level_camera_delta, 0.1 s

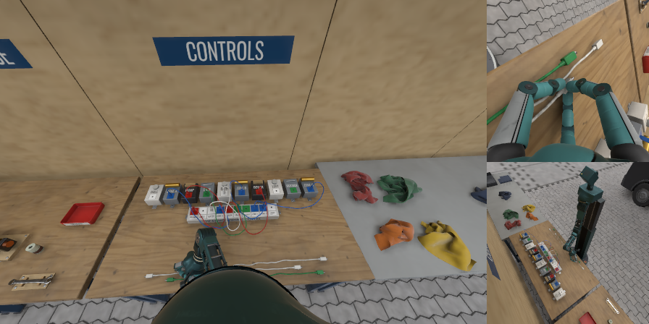R -282 857 165, -70 71 -7, -43 -35 83, 7, tips 0 -13 150, 5 3 147, -14 8 151. Base. Camera 876, 0 71 70, 100 0 0

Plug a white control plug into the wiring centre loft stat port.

R502480503502502501493t500508496i494497497m515491491 B500500500
